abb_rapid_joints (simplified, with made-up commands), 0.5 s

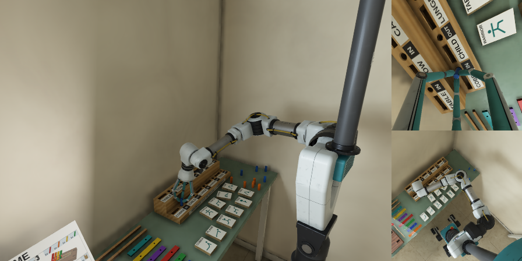R joints 86 15 -107 92 73 -68 -47, 629 44 69, 19 3 -98, -62 78 -10, 11, tips 0 -12 199, 10 6 199, -11 6 200. Torso joints 391. Base. Camera -147 762 847, 64 -68 -35, -73 -68 0
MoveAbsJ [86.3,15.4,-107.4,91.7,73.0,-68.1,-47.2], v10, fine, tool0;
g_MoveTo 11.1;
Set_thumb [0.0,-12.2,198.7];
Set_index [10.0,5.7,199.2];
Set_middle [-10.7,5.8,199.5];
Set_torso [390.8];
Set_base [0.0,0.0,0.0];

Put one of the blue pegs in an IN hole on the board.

MoveAbsJ [84.9,15.0,-107.9,90.6,71.7,-67.1,-47.2], v40, fine, tool0;
g_MoveTo 0.0;
Set_thumb [0.0,-3.4,195.9];
Set_index [-3.0,-1.4,194.1];
Set_middle [4.1,-2.9,193.4];
Set_base [-0.1,0.2,0.0];
